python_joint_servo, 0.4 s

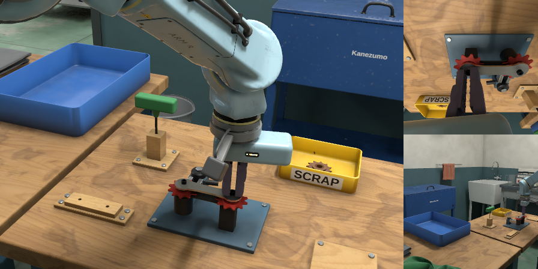R joints 46 38 19 90 -31 64 -53, 522 -311 886, 0 0 -100, -22 97 0, 7. Torso joints 424. Camera -14 -439 1272, 83 27 -48, 33 -94 4
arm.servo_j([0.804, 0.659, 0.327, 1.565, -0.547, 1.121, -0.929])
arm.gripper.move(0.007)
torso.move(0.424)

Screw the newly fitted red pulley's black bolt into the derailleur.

arm.servo_j([0.656, 0.647, 0.097, 1.551, -0.367, 1.112, -0.159])
arm.gripper.move(0.000)
